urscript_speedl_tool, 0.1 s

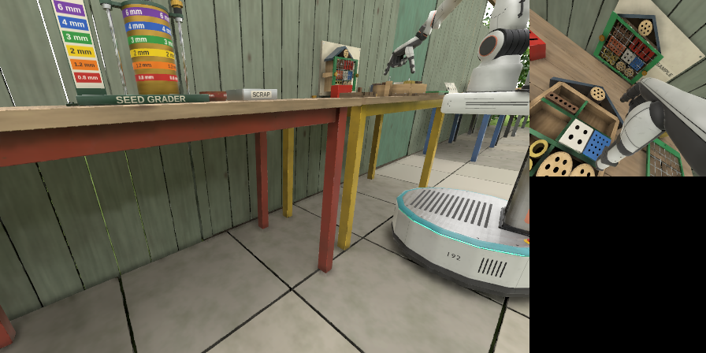R 868 -142 1569, -2 100 1, -63 -2 78, 100, tips 21 -16 175, 21 148 176, 9 62 106, -14 57 94, -31 56 84. Base. Camera 807, -1 33 94, 100 2 0

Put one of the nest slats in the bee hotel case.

speedl(in_tool([0.000, 0.000, 0.000, 0.00, 0.00, 0.00]), a=5)
rq_move(69)
set_thumb([0.000, 0.000, 0.000])
set_index([0.000, 0.000, 0.000])
set_middle([0.000, 0.000, 0.000])
set_ring([0.000, 0.000, 0.000])
set_little([0.000, 0.000, 0.000])
set_base([-0.019, -0.289, -0.01])
